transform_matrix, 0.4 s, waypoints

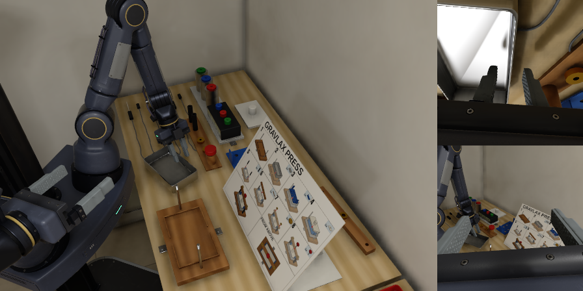R 357 -174 497, 14 99 -7, 97 -13 19, 110. L 245 357 42, 32 -19 -93, 49 87 -1, 34. Base. Camera 774 -526 993, -30 68 -67, 93 36 -5
right matrix: -0.178 0.974 0.142 0.357 0.095 -0.126 0.987 -0.174 0.979 0.189 -0.070 0.497; gripper: 0.110
left matrix: -0.808 0.492 0.323 0.245 0.454 0.871 -0.189 0.357 -0.374 -0.006 -0.927 0.042; gripper: 0.034
base: 0.000 0.000 0.000

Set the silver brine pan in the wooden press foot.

right matrix: -0.179 0.974 0.142 0.357 0.095 -0.126 0.987 -0.175 0.979 0.190 -0.070 0.497
left matrix: -0.808 0.492 0.324 0.250 0.455 0.871 -0.186 0.354 -0.374 -0.003 -0.927 0.028
